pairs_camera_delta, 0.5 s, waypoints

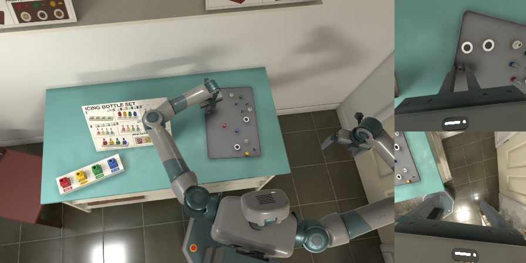R 645 84 1420, -2 37 93, 96 25 -8, 128. L 67 -121 1797, -2 37 93, 92 -37 16, 28. Base. Camera 1659, 2 -36 -93

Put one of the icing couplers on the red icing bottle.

R: position x=+0 y=+0 z=+0 rotation rx=+0.1 ry=+0.0 rz=+0.0 | L: position x=+0 y=+1 z=+3 rotation rx=-0.1 ry=+0.1 rz=+0.0 grip=-28 | base forward=+0 left=+0 turn_left=+0.0
